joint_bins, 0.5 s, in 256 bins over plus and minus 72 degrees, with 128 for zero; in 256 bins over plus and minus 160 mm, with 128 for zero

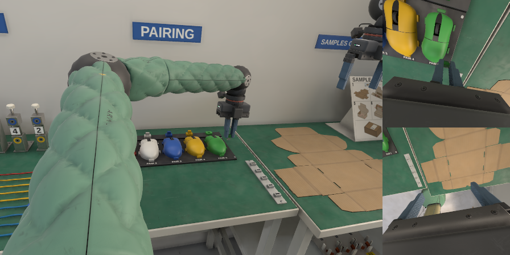R joints -16 126 25 111 124 -83 32, 644 -439 331, 0 0 -100, 0 -100 0, 110. L joints 98 6 -102 71 105 -87 62, 848 -165 78, -10 4 -99, -3 -100 -4, 14. Torso joints 528. Base. Camera 123 217 494, 85 -27 -45, -26 -96 8

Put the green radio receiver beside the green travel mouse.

128 128 128 128 128 128 128 255 122 114 126 81 128 119 97 0 129 128 128 128
